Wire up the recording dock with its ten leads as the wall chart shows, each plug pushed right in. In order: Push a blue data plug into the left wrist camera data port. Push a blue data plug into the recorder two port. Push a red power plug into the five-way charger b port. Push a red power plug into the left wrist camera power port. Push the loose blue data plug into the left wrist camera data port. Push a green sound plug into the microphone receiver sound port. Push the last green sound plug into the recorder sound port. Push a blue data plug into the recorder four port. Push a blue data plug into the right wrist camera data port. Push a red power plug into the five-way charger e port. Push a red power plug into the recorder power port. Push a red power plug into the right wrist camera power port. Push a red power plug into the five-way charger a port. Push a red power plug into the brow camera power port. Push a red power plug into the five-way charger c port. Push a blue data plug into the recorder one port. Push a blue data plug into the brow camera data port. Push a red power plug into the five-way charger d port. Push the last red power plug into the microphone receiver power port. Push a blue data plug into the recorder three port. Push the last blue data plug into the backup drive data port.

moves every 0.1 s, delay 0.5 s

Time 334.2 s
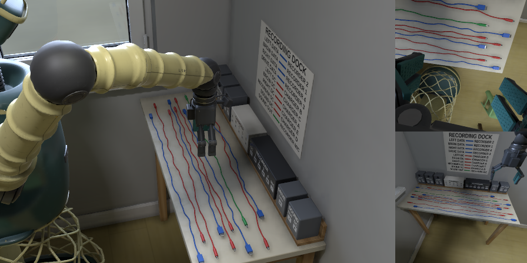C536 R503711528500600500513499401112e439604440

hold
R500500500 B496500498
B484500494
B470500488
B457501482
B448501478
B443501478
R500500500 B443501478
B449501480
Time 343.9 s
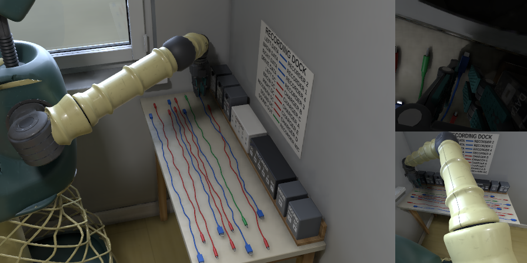C536 R500777712501600500596499527019e483676602

R500502500500500500481
R500502500
hold
hold
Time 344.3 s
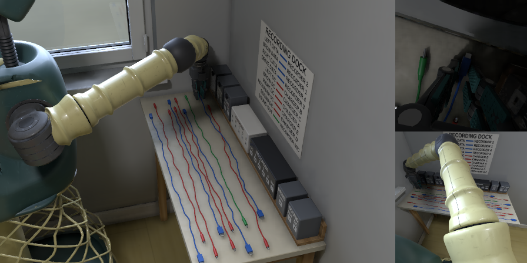C536 R500780712501600500596499527019e484677602

hold
R500492500500501500500
R500481500500503500500e501491495
R500469500501508500500
R500467499500513500500
R499474500500516501500
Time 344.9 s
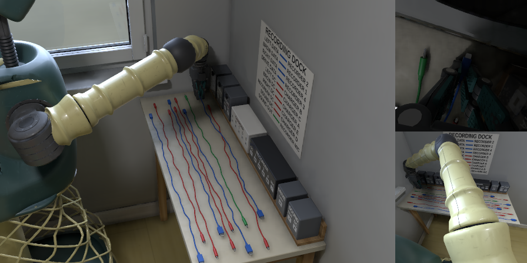C536 R500780712501600500596500527011e483678603

R498484501500517501500
R499493500500518500500
R499496499500518500500
R497498499500518500500e498496501
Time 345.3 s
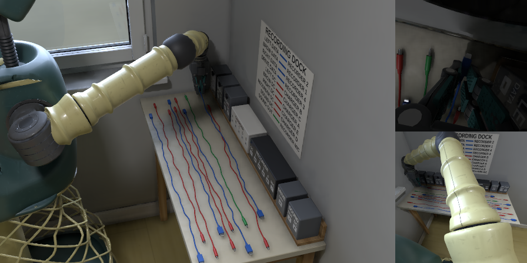C536 R501771712501600501598499519011e484673601

R498498500500518500500
R498499499500518500500
R498499499500517500500
R497499500500517501500
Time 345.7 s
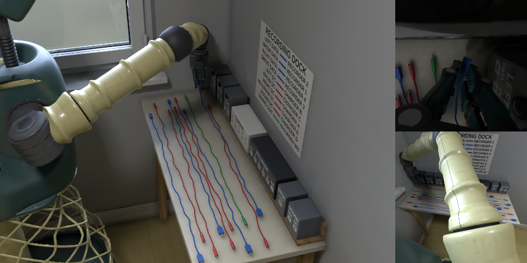C536 R500765712501600500600499493011e481666601

R498499500500518501500
R498500499500518500500
R498500499500517500500e497496502
R498499500500518500500
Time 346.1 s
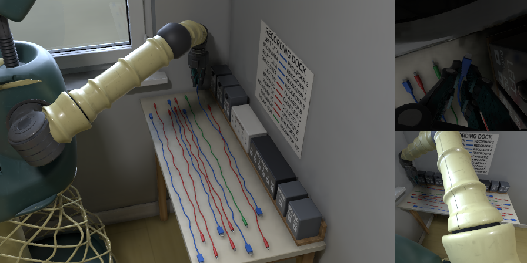C536 R499765712501600500594499466011e480664601

R498500500500518500500
R498500500500518500500
R498500500500518500500
R499500500500517500500e496497503
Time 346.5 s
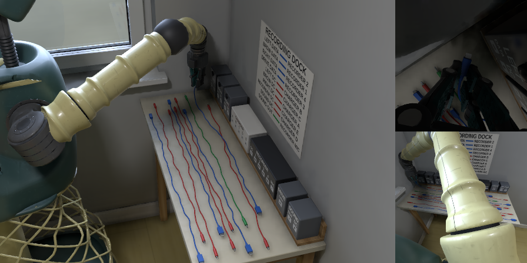C536 R498765711500600500582500443011e478661602

R498500500500517500500
R498501501500518500500
R499502502500517500500
R502507506500514500500
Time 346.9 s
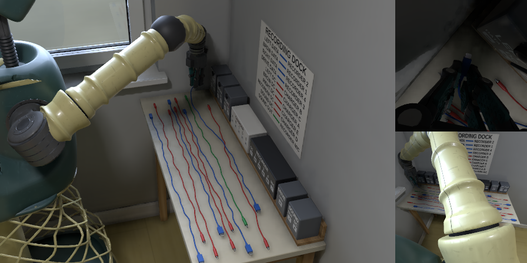C536 R497765712500600500564500423011e475659604

R505509509500511500500
R508509509500507500500
R509506507500503500500
R507502504
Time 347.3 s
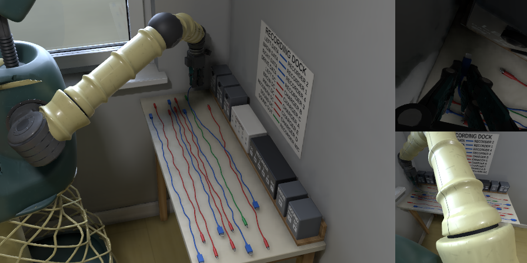C536 R497765712501600500541500409011e473657605

R505500502
hold
R501500500500501500500
hold
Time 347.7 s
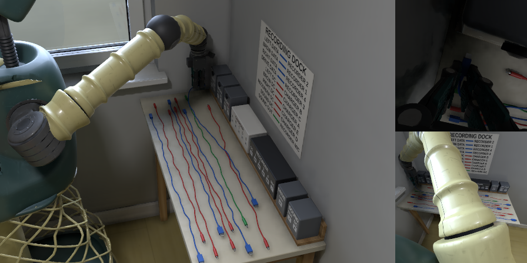C536 R499769715500600500528500404011e471661609

hold
hold
R502500500e503503498
R504500500
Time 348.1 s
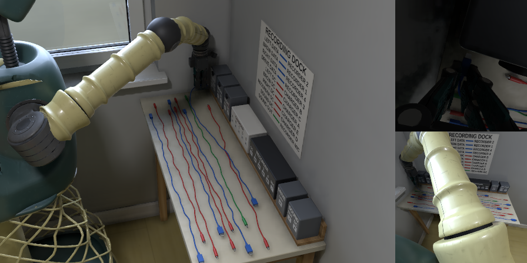C536 R501769716500600500527500404011e471663610

R505500499
R505500500
R505500500
R505500501
R505500501
